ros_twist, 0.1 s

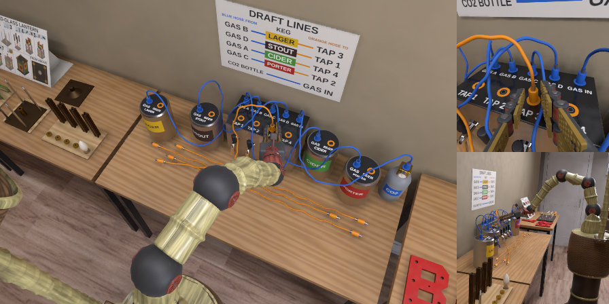R 821 -41 1015, 88 30 -37, 33 -94 1, 28. Base. Camera -8 -294 2242, 46 26 -85, 41 -91 -6

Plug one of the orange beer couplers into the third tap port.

twist: {linear: {x: -0.230, y: -0.050, z: 0.107}, angular: {x: -0.12, y: 0.23, z: 0.34}}
gripper: {position: 0.032}
cmd_vel: {linear: {x: 0.000, y: 0.000}, angular: {z: 0.00}}
